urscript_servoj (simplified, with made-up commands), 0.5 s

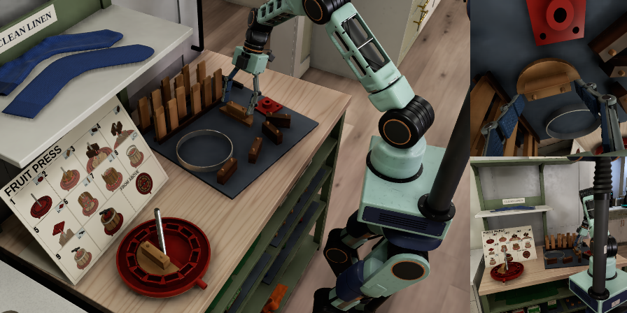R joints 23 44 -18 87 40 63 -125, 535 -223 67, 16 35 -92, -91 41 0, 95. Torso joints 386. Base. Camera 155 1094 1108, 21 -70 -68, -96 -28 0
servoj([0.3972, 0.7700, -0.3172, 1.5145, 0.6987, 1.0916, -2.1839])
rq_move(80)
set_torso([0.386])
set_base([0.000, 0.000, 0.0000])

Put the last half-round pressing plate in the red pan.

servoj([0.3936, 0.7859, -0.3064, 1.5250, 0.7075, 1.0639, -2.1888])
rq_move(154)
set_base([0.000, 0.000, -0.0001])
